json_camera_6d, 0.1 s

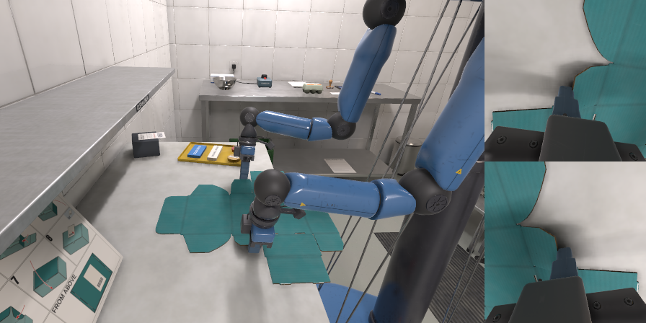R 5 60 1066, -10 98 16, -9 -17 98, 0. L 30 220 733, -14 75 65, -3 -66 75, 0. Base. Camera 1387, 3 -90 -43
{"right": {"position": [0.005, 0.060, 1.066], "rotation": [-0.990, -0.086, -0.108, -0.092, -0.170, 0.981], "gripper": 0.000}, "left": {"position": [0.030, 0.220, 0.733], "rotation": [-0.990, -0.082, -0.117, -0.034, -0.658, 0.753], "gripper": 0.000}, "base": [0.000, 0.000, 0.000]}

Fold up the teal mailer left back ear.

{"right": {"position": [0.008, 0.057, 1.037], "rotation": [-0.991, -0.081, -0.111, -0.096, -0.164, 0.982], "gripper": 0.000}, "left": {"position": [0.029, 0.194, 0.749], "rotation": [-0.990, -0.085, -0.110, -0.025, -0.664, 0.747], "gripper": 0.000}, "base": [0.000, 0.000, 0.000]}
